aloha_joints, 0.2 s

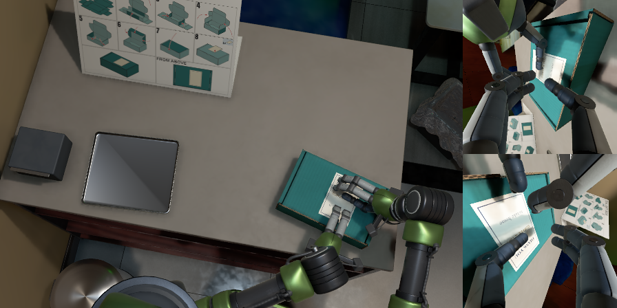R joints -7 3 100 17 -100 -65, 504 -27 110, 17 82 -54, 18 52 84, 37, tips 0 -28 146, 12 26 146, -12 26 146. L joints -49 -11 117 -12 -93 40, 431 -26 126, 84 -10 -54, -53 6 -84, 14, tips 0 16 145, 12 -15 147, -12 -15 147. Torso joints 698. Base. Camera 134 137 1365, 28 9 -96, 33 -94 0
[-0.849, -0.190, 2.048, -0.201, -1.624, 0.697, 0.11, 0.000, 0.016, 0.145, 0.012, -0.015, 0.147, -0.012, -0.015, 0.147, -0.117, 0.057, 1.750, 0.302, -1.746, -1.134, 0.29, 0.000, -0.028, 0.146, 0.012, 0.026, 0.146, -0.012, 0.026, 0.146, 0.698, 0.000, 0.000, 0.000]

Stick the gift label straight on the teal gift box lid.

[-0.927, -0.258, 2.087, -0.239, -1.590, 0.776, 0.11, 0.000, 0.016, 0.145, 0.012, -0.015, 0.147, -0.012, -0.015, 0.146, -0.114, 0.059, 1.759, 0.304, -1.767, -1.129, 0.49, 0.000, -0.053, 0.147, 0.012, 0.026, 0.146, -0.012, 0.027, 0.146, 0.697, 0.000, 0.000, 0.000]
